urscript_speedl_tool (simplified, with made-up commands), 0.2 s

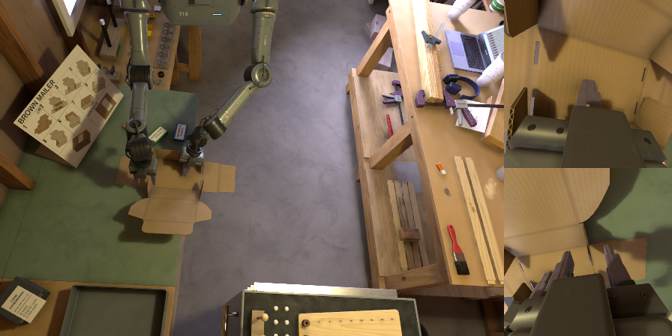R -238 1261 523, 0 99 -16, -100 0 2, 52. L -99 1359 611, -30 87 -40, -95 -31 3, 0. Base. Camera 2238, 13 89 43, 99 -15 0

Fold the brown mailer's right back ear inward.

right: speedl(in_tool([0.006, 0.001, -0.001, 0.00, -0.05, 0.00]), a=5)
right: rq_move(115)
left: speedl(in_tool([0.000, 0.000, 0.000, 0.00, 0.00, 0.00]), a=5)
left: rq_move(255)
set_base([0.000, 0.000, 0.00])
